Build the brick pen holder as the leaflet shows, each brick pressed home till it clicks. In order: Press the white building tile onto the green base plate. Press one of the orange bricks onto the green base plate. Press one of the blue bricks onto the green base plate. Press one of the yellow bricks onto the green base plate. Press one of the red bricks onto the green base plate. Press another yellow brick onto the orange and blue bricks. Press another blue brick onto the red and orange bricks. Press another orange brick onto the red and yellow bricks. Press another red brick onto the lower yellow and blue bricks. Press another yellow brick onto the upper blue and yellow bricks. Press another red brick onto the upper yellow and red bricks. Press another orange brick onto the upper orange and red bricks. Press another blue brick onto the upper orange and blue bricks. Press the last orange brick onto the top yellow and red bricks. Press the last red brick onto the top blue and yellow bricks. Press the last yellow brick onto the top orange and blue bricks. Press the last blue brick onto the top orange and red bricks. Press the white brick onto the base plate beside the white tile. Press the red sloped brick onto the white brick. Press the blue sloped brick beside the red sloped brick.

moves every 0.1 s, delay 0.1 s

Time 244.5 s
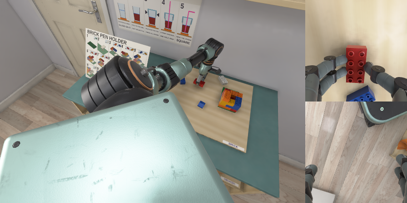C556 R575712169500600500501500600126t500425646i512574647m488574647e507622143 L572660397500600500443500418025t500521644i512479646m488479647e512602345 E571555

L523459472500498500500
L534463461500496500500
L540470455500495500500
L539479455500496500500
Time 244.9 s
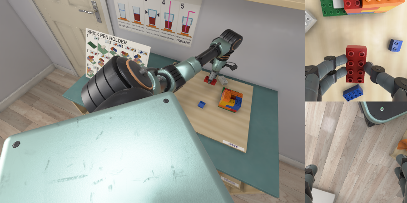C556 R575712169500600500501500600126t500425646i512574647m488574647e507622143 L584644384500600500447501415025t500521644i512479646m488479647e517602343 E571555

L538488455500496500500
L537494456499496500500
L537499457499496500500
L534503461500496500500
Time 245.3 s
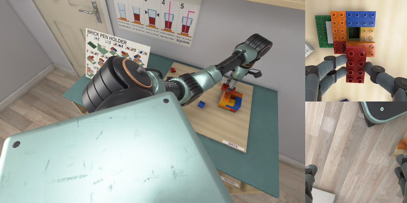C556 R575712169500600500501500600126t500425646i512574647m488574647e507622143 L601640366500600500452500412025t500521644i512479646m488479647e531602332 E571555

L526505470
L515506482500499500500
L506507492500499500500
L500507498
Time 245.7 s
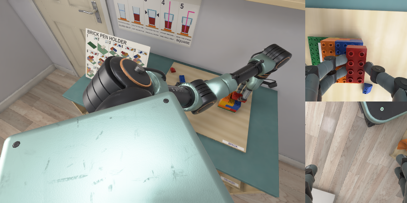C556 R575712169500600500501500600126t500425646i512574647m488574647e506622144 L610642355500600500455500411025t500521644i512479646m488479647e539600323 E571555

L498504500
L499501500
hold
hold
L499502500501500499500
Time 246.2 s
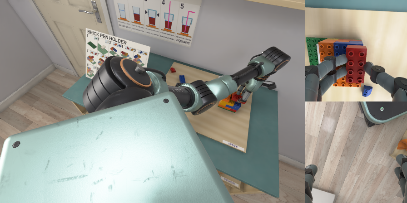C556 R575712169500600500501500600126t500425646i512574647m488574647e507622143 L611644355500600500456500410025t500521644i512479646m488479647e540600322 E571555

L498505501502500499500
L497509501
L497511500
L498509500
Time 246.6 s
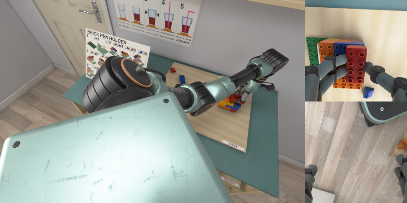C556 R575712169500600500501500600126t500425646i512574647m488574647e507622143 L610647355500600502456502410025t500521644i512479646m488479647e539602321 E571555

L498506501
L498504500
L498504500
L499507500
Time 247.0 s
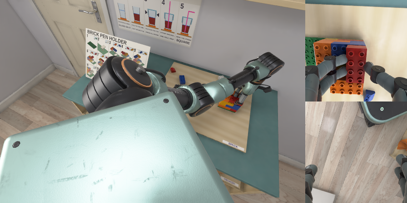C556 R575712169500600500501500600126t500425646i512574647m488574647e507622143 L610650355500600502456502410025t500521644i512479646m488479647e538603321 E571555

L499511500
L499516500501500500500
L499520500
L499520500501500500500
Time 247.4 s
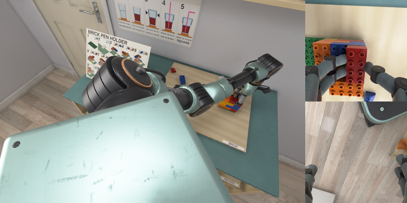C556 R576712170500600500501500600126t500425646i512574647m488574647e508622144 L611651356502600503456503410025t500521644i512479646m488479646e539603322 E571555

L499518499502500500500
Lt500468484i500524490m500526490
hold
L499517500
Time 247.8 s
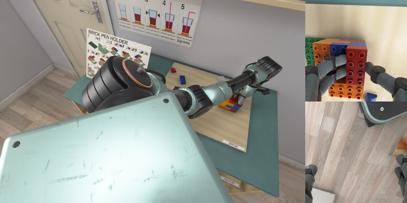C556 R576712170500600500501500600126t500425646i512574647m488574647e508622145 L612652356503600506456507410025t500521644i512479645m488479646e539604321 E571555

hold
L499515500t500476490i500519494m500520493
L499510500498500502500t500491497i500507498m500507498
L499503500497500502500t500501500i500499500m500499500
L499499500497500502500t500502500i500499500m500499500
L499496500497500501500t500503500i500498500m500498500
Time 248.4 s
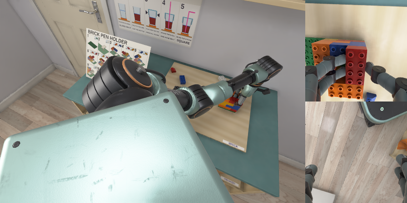C556 R575712170500600500501500600126t500425646i512574647m488574647e507622144 L611652356502600504456505410027t500522644i512477646m488477646e538604321 E571555

L499495500t500502500i500498500m500498500
L498494500
L498486499
L497477500t500501500i500499500m500498500
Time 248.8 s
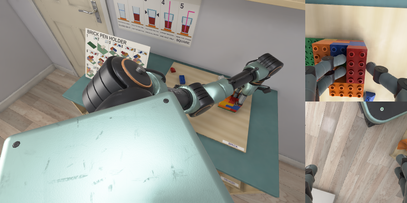C556 R575712169500600500501500600126t500425646i512574647m488574647e507622143 L610651355501600502456502410032t500525644i512475646m488475646e538603321 E571555

L489475501t500502501i500498501
L479478502499500501500t500503501
L474484502i500498501
L477488502498500500500m500499500
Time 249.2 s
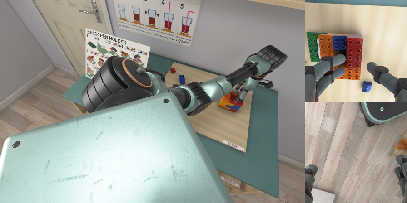C556 R575712169500600500501500600126t500425646i512574647m488574647e506622143 L605642356500600502456501410036t500527645i512474646m488474646e535604323 E571555

L486494501
L495497500
hold
hold
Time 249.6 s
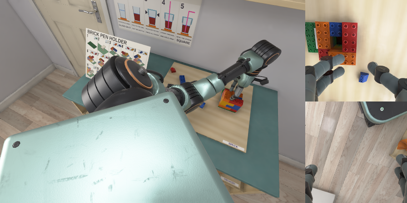C556 R575712169500600500501500600126t500425646i512574647m488574647e507622143 L600639356501600500456500410038t500528645i512473647m488473646e531606325 E571555

R499497500 L499497499
R499491500e500493500 L498491500e501492499
R499484499e501484500 L499483500e501483499
R499477499e501479500 L499477500e501478500
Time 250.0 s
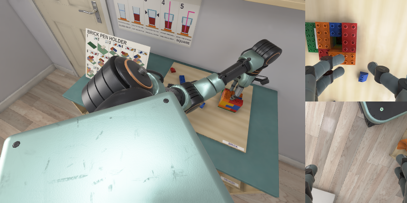C556 R575711169500600500501500600126t500425646i512574647m488574647e506622143 L600638356500600500456500410038t500528645i512473647m488473646e531606325 E571555

R499473500e500478498 L499473499e502477500
R499475500e500479499 L499475500e502478500
R500478500e501480500 L499477500e501479500
R499480500e501480501 L499480500e501480499
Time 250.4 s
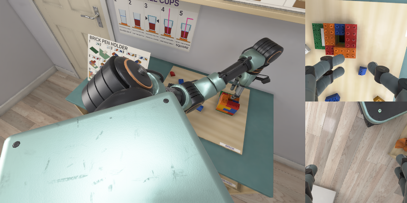C556 R575710169500600500501500600126t500425646i512574647m488574647e506621142 L600637356500600500456500410038t500528645i512473647m488473646e532606325 E571555

R499480500e501480501 L499480500e501479499
R499481500e501480501 L499480499e500480499
R500484500e502481503 L498484499e499481499
R500491500e502488504 L499491500e499487499
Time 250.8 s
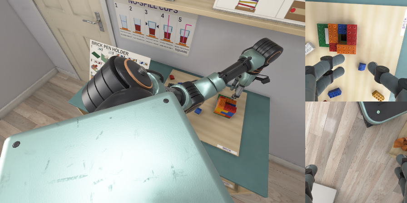C556 R575710169500600500501500600126t500425646i512574647m488574647e506621142 L600637356500600500456500410038t500528645i512473647m488473646e531606325 E571555

L499497500
hold
hold
R499499499
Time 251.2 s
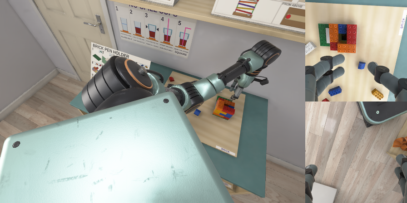C556 R575712169500600500501500600126t500425646i512574647m488574647e507622143 L600639356500600500456500410038t500528645i512473647m488473646e531606325 E571555

L498499500500501500500
L492504500500506500500
L483510500500513500500
L467516500500526500500
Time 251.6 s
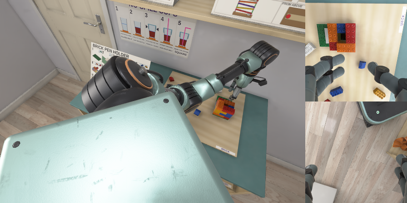C556 R575712169500600500501500600126t500425646i512574647m488574647e507622143 L598640356500600500450500413038t500528645i512473647m488473646e530607325 E571555

L452520501500538500500
L443524501500544500500
L441527501500547500500
L444529501500546500500
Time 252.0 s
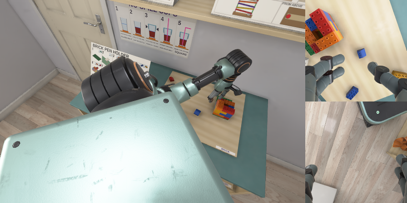C556 R575712169500600500501500600126t500425646i512574647m488574647e507622143 L578649356500600500412500452038t500528645i512473647m488473646e510616329 E571555

L443530501500546500500
L444529500499545500500
L443530500499547501500
L443530500500547501500
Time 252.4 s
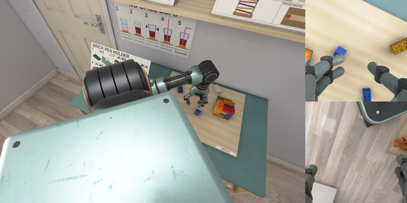C556 R575712169500600500501500600126t500425646i512574647m488574647e507622143 L554663357501600500402500518038t500528645i512473647m488473646e481616336 E571555

L443529501500546500500
L445526500499545500500
L447523500499543500500
L459519500500534500500
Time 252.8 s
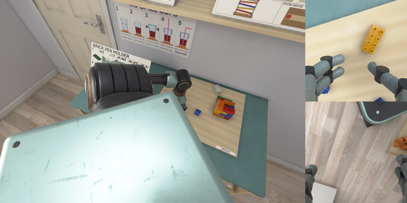C556 R576712169500600500501500600126t500425646i512574647m488574647e508622143 L531675357500600500435500576038t500528645i512473647m488473646e456600345 E571555

L474515500500522500500
L488509500500511500500
L496503500
hold
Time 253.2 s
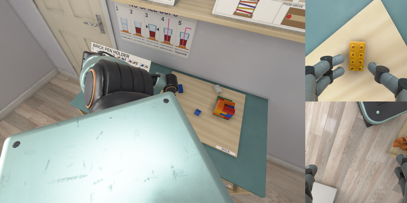C556 R576712169500600500501500600126t500425646i512574647m488574647e507622143 L521681357500600500459500591038t500528645i512473647m488473646e449589349 E571555

hold
L499512500
L499523500t500497500i500504500m500503500
L500522498t500496500i500505500m500504500
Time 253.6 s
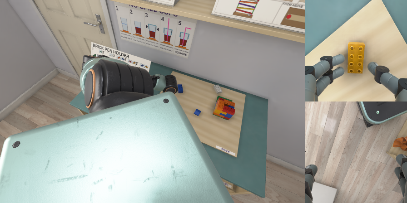C556 R575712169500600500501500600126t500425646i512574647m488574647e507622143 L520684357500600500459500591038t500528645i512473647m488473646e448592347 E571555

L500513498t500496500i500505500
L500505499t500496500i500505500m500504500
L500501500500500500500t500499500i500505500m500504500
Lt500501501i500500499m500504501
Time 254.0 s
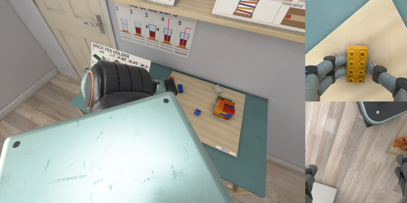C556 R575712169500600500501500600126t500425646i512574647m488574647e507622143 L521689357500600500459500591029t500524645i512478647m488477646e449600341 E571555

Lt500494498i500505498m500503499
Lt500481493i500514495m500512496
Lt500469485i500523491m500521491
L499498499t500468484i500526490m500524490
L499493499i500526489
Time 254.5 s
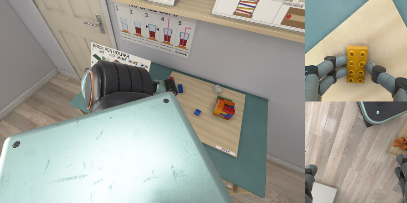C556 R575712169500600500501500600126t500425646i512574647m488574647e507622143 L521689357500600500459500591026t500522645i512479646m488479646e449600341 E571555

L501486500
L509479502
L520474506
L537471513
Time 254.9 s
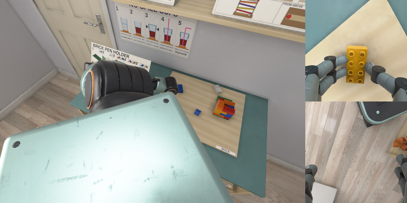C556 R576712169500600500501500600126t500425646i512574647m488574647e508622143 L522684357500600500459500591025t500521644i512479646m488479646e450596344 E571555

L552469517
L560467520
L560467520
L560467519
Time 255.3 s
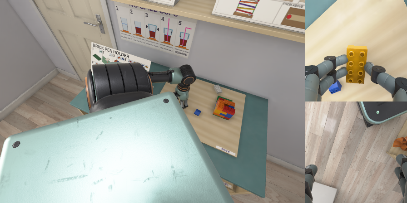C556 R576712169500600500501500600126t500425646i512574647m488574647e507622143 L542671365500600499459501591025t500521644i512479646m488479646e465606344 E571555

L560468519
L559470519
L555471518
L540476513
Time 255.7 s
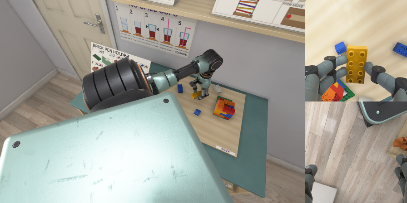C556 R575712169500600500501500600126t500425646i512574647m488574647e507622143 L567658373500600499459501591025t500521644i512479646m488479646e496612340 E571555

L523481508m500525489
L510489503
L502495501
hold
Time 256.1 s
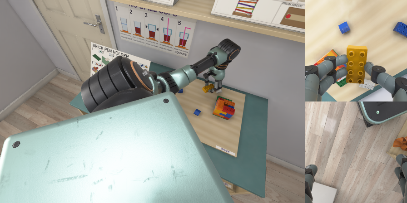C556 R575712169500600500501500600126t500425646i512574647m488574647e506622143 L579651377500600499459501591025t500521644i512479646m488479646e511608339 E571555

hold
hold
B498499500
B496497500
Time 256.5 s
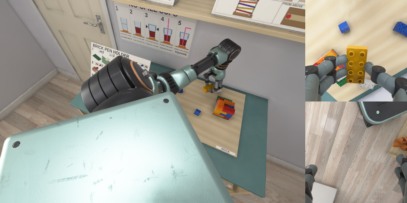C556 R575712169500600500501500600126t500425646i512574647m488574647e507622143 L580651377500600500459500591025t500521644i512479646m488479646e511608339 E571555

hold
hold
hold
hold
